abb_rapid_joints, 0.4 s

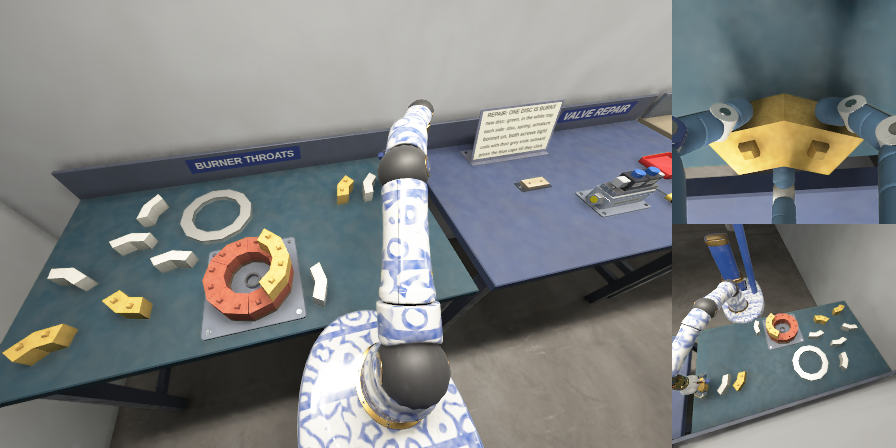R joints 11 60 -31 50 27 76 0, 630 -247 40, 0 0 -100, 82 -58 0, 52, tips 0 -34 146, 29 17 147, -29 17 146. Torso joints 485. Base. Camera 14 134 653, 61 -14 -78, -22 -98 0
MoveAbsJ [10.9,59.7,-31.1,49.9,27.4,76.2,0.3], vmax, fine, tool0;
g_MoveTo 51.5;
Set_thumb [0.0,-33.8,146.2];
Set_index [29.2,16.9,146.5];
Set_middle [-29.2,16.9,146.5];
Set_torso [485.0];
Set_base [0.0,0.0,0.0];

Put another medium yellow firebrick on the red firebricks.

MoveAbsJ [10.9,59.9,-31.0,50.4,27.5,75.4,0.2], vmax, fine, tool0;
g_MoveTo 30.8;
Set_thumb [0.0,-23.7,143.9];
Set_index [16.2,9.7,142.7];
Set_middle [-16.7,9.7,142.7];
Set_base [0.0,0.1,0.0];
